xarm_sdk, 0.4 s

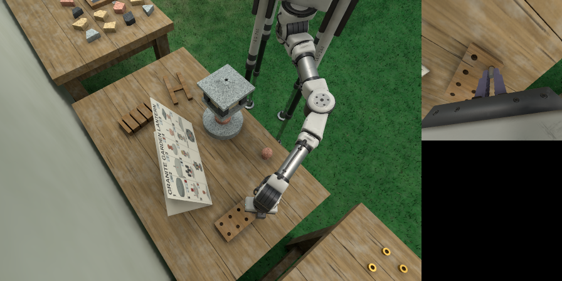R 897 122 59, 0 -1 -100, -31 95 0, 11. Base. Camera 1147 32 1042, -43 -18 -89, -39 92 0
arm.set_servo_cartesian([897.0, 122.2, 59.3, -179.8, -0.2, -161.7])
arm.set_gripper_position(82)
base.move(0.0, 0.0, 0.0)

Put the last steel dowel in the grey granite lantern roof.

arm.set_servo_cartesian([861.9, 94.2, 137.8, -179.7, -0.2, -161.7])
arm.set_gripper_position(0)
base.move(-0.3, -0.1, 0.0)
